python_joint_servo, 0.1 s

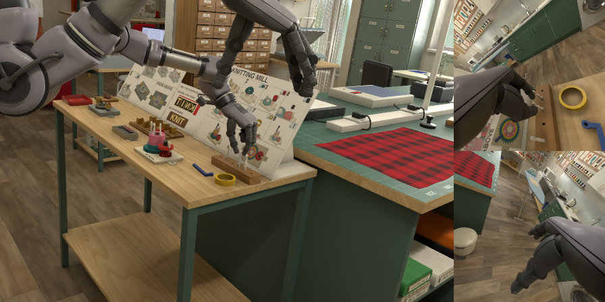R joints 5 3 135 3 -102 3, 429 -279 389, 1 0 -100, 100 -1 1, 96, tips 15 -12 123, 26 105 124, 5 106 125, -16 106 122, -40 102 103. L joints 14 15 64 52 -50 -61, 522 311 79, 10 -7 -99, -79 60 -12, 5, tips 15 -32 124, 22 -60 125, 5 -43 74, -11 -40 66, -27 -37 59. Torso joints 742. Base. Camera 302 -865 496, 14 93 -33, 99 -12 9
right.servo_j([0.082, 0.057, 2.359, 0.046, -1.784, 0.045])
right.gripper.move(0.096)
right.move_thumb(0.015, -0.012, 0.123)
right.move_index(0.026, 0.105, 0.124)
right.move_middle(0.005, 0.106, 0.125)
right.move_ring(-0.016, 0.106, 0.122)
right.move_little(-0.040, 0.102, 0.103)
left.servo_j([0.240, 0.253, 1.117, 0.913, -0.880, -1.062])
left.gripper.move(0.005)
left.move_thumb(0.015, -0.032, 0.124)
left.move_index(0.022, -0.060, 0.125)
left.move_middle(0.005, -0.043, 0.074)
left.move_ring(-0.011, -0.040, 0.066)
left.move_little(-0.027, -0.037, 0.059)
torso.move(0.742)
base.move(0.000, 0.000, 0.000)

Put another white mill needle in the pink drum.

left.servo_j([0.247, 0.251, 1.100, 0.917, -0.873, -1.073])
